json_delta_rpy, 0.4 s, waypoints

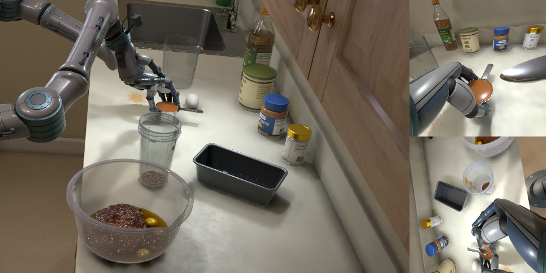R 633 115 221, 86 33 -39, -15 -57 -81, 0, tips 15 41 122, 20 53 120, 4 50 123, -12 55 117, -27 63 107. L 694 300 35, 32 -41 -86, -85 -53 -7, 59, tips 15 -11 123, 21 -85 123, 5 -85 123, -12 -78 120, -28 -79 107. Camera 393 -1357 916, 22 84 -49, 98 -17 14

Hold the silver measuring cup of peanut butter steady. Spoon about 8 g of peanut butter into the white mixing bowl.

{"right": {"position": {"x": 8.7, "y": 31.5, "z": -31.8}, "rotation": {"roll": -0.5, "pitch": -0.1, "yaw": -1.9}, "grip": 0.01, "thumb": {"thumb_x": 2.0, "thumb_y": 35.0, "thumb_z": -21.0}, "index": {"index_x": -1.0, "index_y": -21.0, "index_z": -10.0}, "middle": {"middle_x": 3.0, "middle_y": -21.4, "middle_z": -14.5}, "ring": {"ring_x": 0.0, "ring_y": -0.1, "ring_z": -0.1}, "little": {"little_x": -0.1, "little_y": 0.0, "little_z": 0.0}}, "left": {"position": {"x": 0.4, "y": 0.1, "z": -0.7}, "rotation": {"roll": 0.0, "pitch": -0.1, "yaw": 0.0}, "grip": 0.48, "thumb": {"thumb_x": -1.0, "thumb_y": -11.2, "thumb_z": -2.0}, "index": {"index_x": -0.5, "index_y": 12.4, "index_z": -0.1}, "middle": {"middle_x": 0.0, "middle_y": 2.5, "middle_z": -0.2}, "ring": {"ring_x": 0.0, "ring_y": 0.4, "ring_z": 0.0}, "little": {"little_x": -0.1, "little_y": 0.2, "little_z": 0.0}}}
